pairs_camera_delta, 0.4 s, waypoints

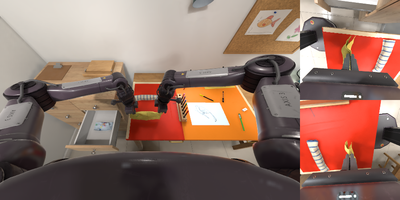R 64 73 677, -9 55 83, 0 83 -56, 2. L -110 81 687, 9 55 83, 0 -83 55, 2. Base. Head 0 56. Camera 1516, 0 -56 -83

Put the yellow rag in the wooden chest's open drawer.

R: position x=-33 y=+22 z=-25 rotation rx=+0.1 ry=+0.6 rz=-0.3 grip=-2 | L: position x=-31 y=+28 z=-14 rotation rx=-0.1 ry=-0.4 rz=+0.3 grip=+1 | base forward=+0 left=+0 turn_left=+0.0 | head pan=-0.1 tilt=+0.0
